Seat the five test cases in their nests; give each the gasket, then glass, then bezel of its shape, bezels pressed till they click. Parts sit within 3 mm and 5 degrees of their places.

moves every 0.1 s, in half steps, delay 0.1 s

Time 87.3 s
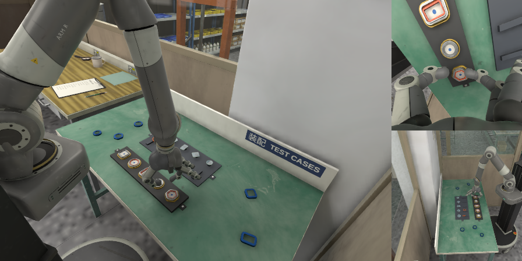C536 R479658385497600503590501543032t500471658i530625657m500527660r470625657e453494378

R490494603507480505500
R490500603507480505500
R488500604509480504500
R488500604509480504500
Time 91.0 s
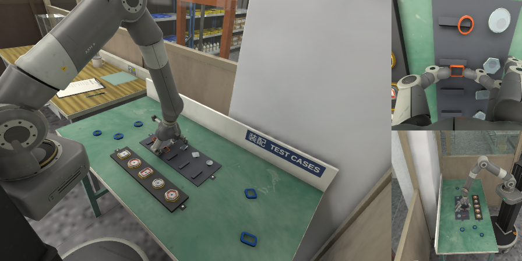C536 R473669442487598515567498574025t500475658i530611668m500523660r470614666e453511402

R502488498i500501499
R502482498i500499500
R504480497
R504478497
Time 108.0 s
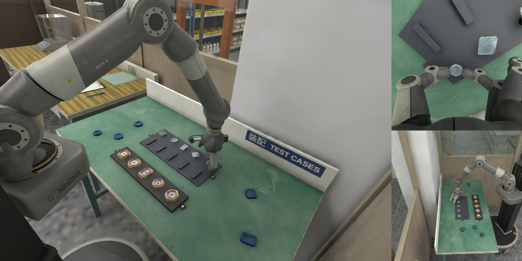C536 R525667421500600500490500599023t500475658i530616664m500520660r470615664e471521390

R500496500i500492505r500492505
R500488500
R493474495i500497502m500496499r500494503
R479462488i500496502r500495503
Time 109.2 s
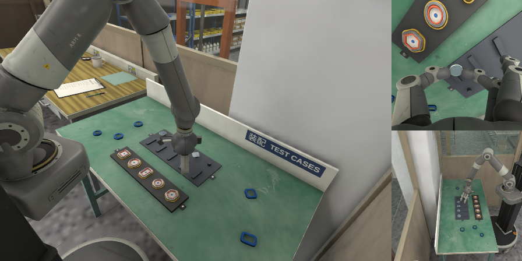C536 R494657402501600501490499599023t500475658i530603672m500520660r470603672e457499381

R414506451
R423514455
R441518464
R461520477498498502500
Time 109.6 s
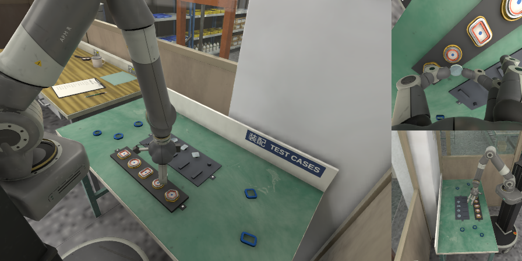C536 R474659391501600501490499599023t500475658i530603672m500520660r470603672e453494378

R480516489
R491508498
hold
hold
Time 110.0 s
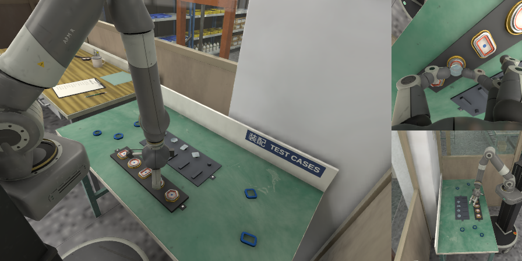C536 R471662389500600500489500599023t500475658i530603672m500520660r470603672e454496379

R502500500
hold
hold
R500506500
R500512500
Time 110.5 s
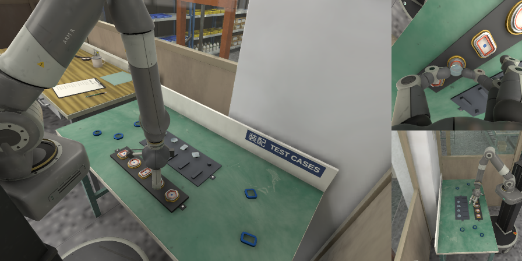C536 R471662389500600500489500599023t500475658i530603672m500520660r470603672e454496379

R500516500
R500516500t500503499
R500512500t500501500m500499500
R500506500t500499500m500501500
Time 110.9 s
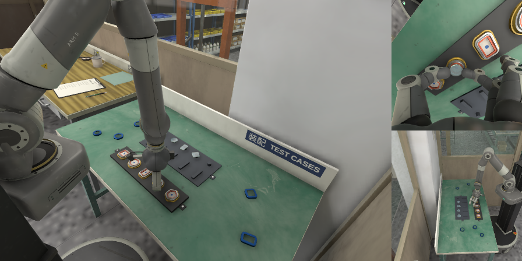C536 R471665389500600500489500599023t500475658i530603672m500520660r470603672e457498380

Rt500497500m500502500
Rt500496500m500504500
Rt500498500
Rt500499500m500503500
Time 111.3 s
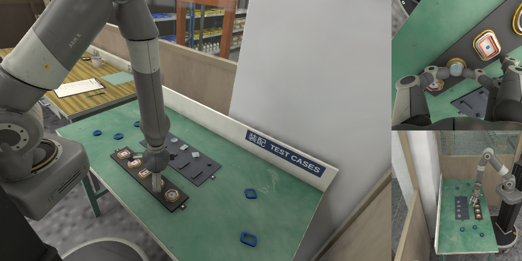C536 R471666389500600500489500599026t500473658i530603672m500522660r470603672e457499380

Rm500503500
Ri500507496r500507496
Rt500499500i500514491m500503500r500514491
R500492500i500515490m500502500r500516489
R500484502i500514490r500514490
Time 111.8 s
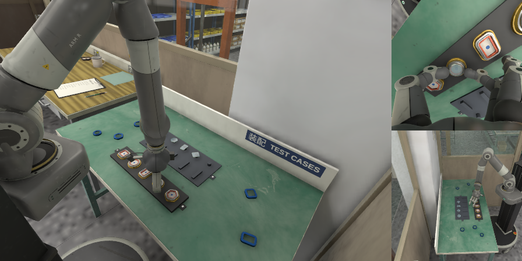C536 R471666389500600500489500599031t500472658i530609669m500526660r470608669e457499380

R508472511i500509493r500510492
R521466525i500506495
R539468544500498500500r500502498
R553476557500496500500i500503497r500504496
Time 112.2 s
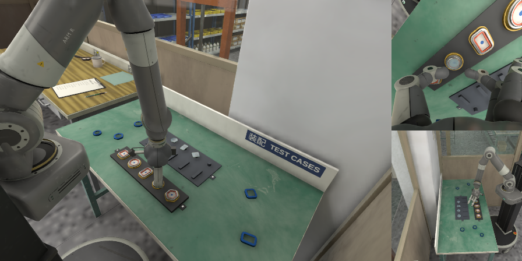C536 R474660392500600500489500599033t500471657i530622659m500527660r470622660e453495379

R561488568500496500500
R564498574500496500500e509524537
R565500576500494500500i500504497
R565500576
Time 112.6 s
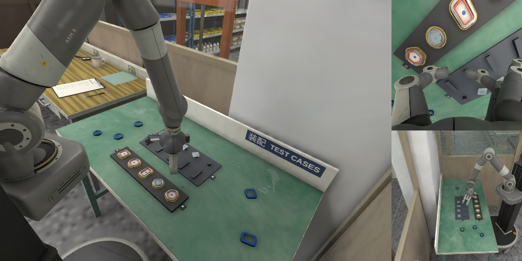C536 R487657406500600500486500599033t500471658i530622659m500527660r470622660e453497384

R566502573500496498500i500502498
R566506573502494498500
R559512568502496500500
R549520556500496500500
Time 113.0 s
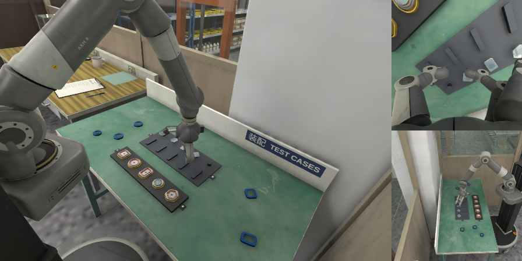C536 R501657423500600500482500598033t500471658i530625657m500527660r470622660e457506392

R533524539
R520524523
R510514510
hold
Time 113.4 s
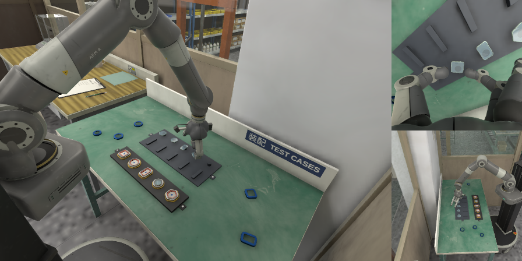C536 R509662433500600499480501598033t500471658i530625657m500527660r470622660e461515397

hold
hold
R500506500
R500514500
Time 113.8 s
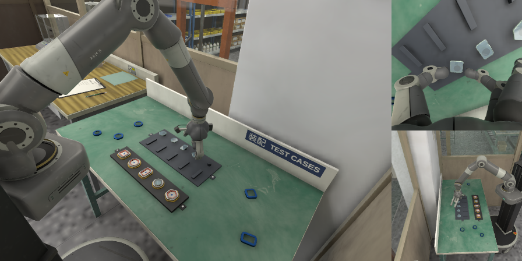C536 R510663433500600499480501598033t500471658i530625657m500527660r470622660e462515397

R500518500
R500516500
R500512498
R500506500
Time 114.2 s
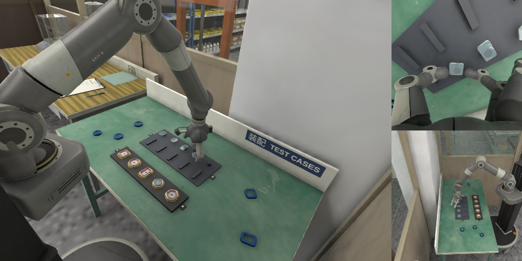C536 R510666433500600499480501598033t500471658i530625657m500527660r470622660e463517398

R500502500
hold
Rt500504500m500496500r500503497
Rt500505500m500495500
Rm500495500
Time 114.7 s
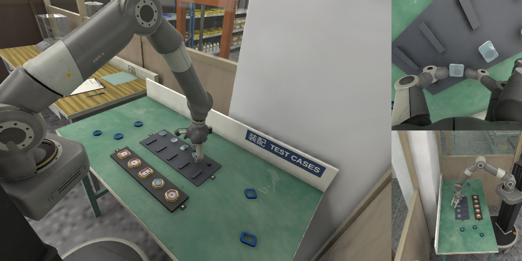C536 R510667433500600499480501598032t500471658i530625657m500527660r470622660e463518398

Rt500503500m500495500
Rt500498500m500499499
Rt500500499i500496503m500496498r500502498
Ri500493506r500498502
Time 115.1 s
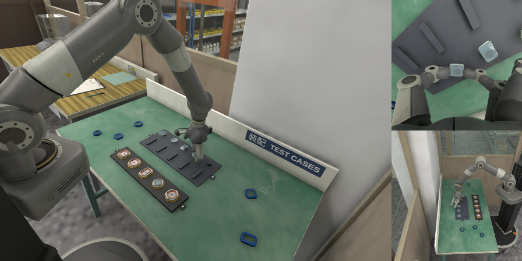C536 R510667433500600500480500598025t500474658i530625657m500523661r470621661e463518398

Rt500502499i500493506m500495499r500496503
Rt500503499i500492506m500496499r500495504
Ri500492506r500496503
Ri500492506r500495504
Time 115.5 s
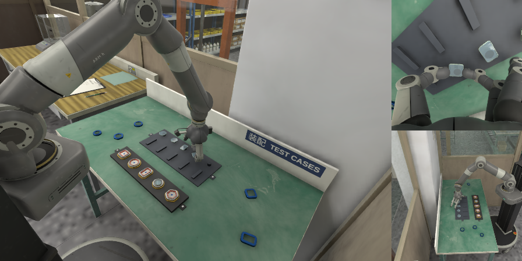C536 R510667433500600500480500598025t500474658i530616664m500521660r470616665e463518398

Ri500492505
R500492500i500493504
R496482501r500499500
R484468499502504500500i500496502m500496498
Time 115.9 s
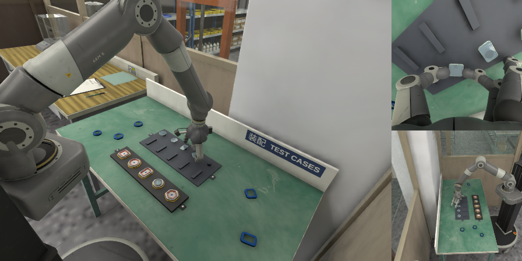C536 R510666433500600500480500598025t500474658i530607670m500521660r470612668e463517398

R467458498500512500500
R441460499500520500500
R418472499500526500500
R406486497500530500500
